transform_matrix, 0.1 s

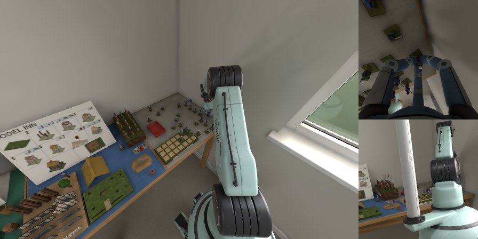R 407 -475 58, -5 -28 -96, -76 -61 21, 7, tips 0 -11 146, 11 6 146, -9 5 146. Base. Head -41 46. Camera 34 157 698, 53 -45 -72, -65 -76 0
matrix: 0.645 -0.763 -0.047 0.407 -0.742 -0.610 -0.279 -0.475 0.184 0.214 -0.959 0.058; gripper: 0.007; thumb: 0.000 -0.011 0.146; index: 0.011 0.006 0.146; middle: -0.009 0.005 0.146
base: 0.000 0.000 0.000
head: -0.713 0.801

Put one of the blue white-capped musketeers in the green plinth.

matrix: 0.739 -0.674 -0.008 0.405 -0.648 -0.707 -0.282 -0.467 0.185 0.214 -0.959 0.097; gripper: 0.000; thumb: 0.000 -0.008 0.145; index: 0.004 0.002 0.143; middle: -0.003 0.004 0.144
